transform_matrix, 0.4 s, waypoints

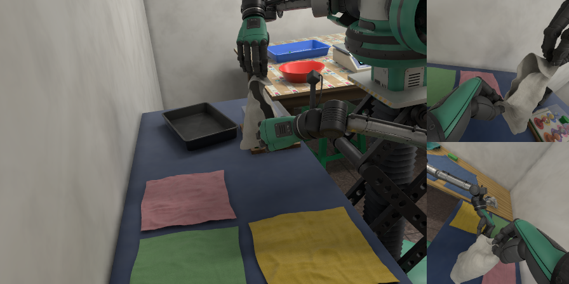R 393 66 343, -1 4 -100, 27 96 4, 0, tips 16 42 123, 22 56 126, 4 53 125, -13 49 122, -27 51 109. L 397 128 198, -3 -85 -53, -100 4 0, 0, tips 15 -37 126, 21 -51 126, 4 -49 126, -13 -47 122, -28 -49 109. Base. Camera 588 973 608, -5 -90 -44, -99 11 -11
right matrix: -0.962 0.274 -0.013 0.393 0.274 0.961 0.041 0.066 0.024 0.036 -0.999 0.343; gripper: 0.000; thumb: 0.016 0.042 0.123; index: 0.022 0.056 0.126; middle: 0.004 0.053 0.125; ring: -0.013 0.049 0.122; little: -0.027 0.051 0.109
left matrix: -0.017 -0.999 -0.032 0.397 -0.530 0.036 -0.847 0.128 0.848 0.003 -0.530 0.198; gripper: 0.000; thumb: 0.015 -0.037 0.126; index: 0.021 -0.051 0.126; middle: 0.004 -0.049 0.126; ring: -0.013 -0.047 0.122; little: -0.028 -0.049 0.109
base: 0.000 0.000 0.000

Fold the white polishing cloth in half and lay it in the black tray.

right matrix: -0.864 0.504 -0.018 0.402 0.501 0.862 0.076 0.054 0.053 0.057 -0.997 0.336; thumb: 0.016 0.048 0.121; index: 0.020 0.049 0.123; middle: 0.004 0.051 0.124; little: -0.027 0.052 0.109
left matrix: -0.017 -0.999 -0.032 0.405 -0.581 0.036 -0.813 0.132 0.813 0.005 -0.582 0.213; thumb: 0.016 -0.052 0.121; index: 0.020 -0.043 0.123; middle: 0.005 -0.044 0.124
base: 0.000 0.001 0.000
